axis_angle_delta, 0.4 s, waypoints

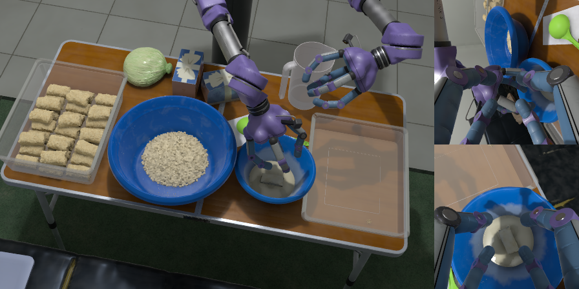R 829 -58 142, 40 36 -85, 5 -93 -37, 66, tips 0 -43 179, 42 0 179, 0 43 179, -43 0 179. L 702 49 275, 2 -88 -47, -71 32 -63, 50, tips 0 35 179, 35 0 178, 0 -35 178, -35 0 178. Camera 1576 -462 1440, -53 15 -83, 21 98 4

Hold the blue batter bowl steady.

right position: 0.0 0.2 -7.9; rotation: 0.21 0.11 -0.97 5.0; gripper: 6.6; thumb: 0.0 0.0 0.0; index: 0.0 0.0 0.0; middle: 0.0 0.0 0.0; ring: 0.0 0.0 0.0
left position: 0.0 0.0 0.0; gripper: 5.0; thumb: 0.0 0.0 0.0; index: 0.0 0.0 0.0; middle: 0.0 0.0 0.0; ring: 0.0 0.0 0.0
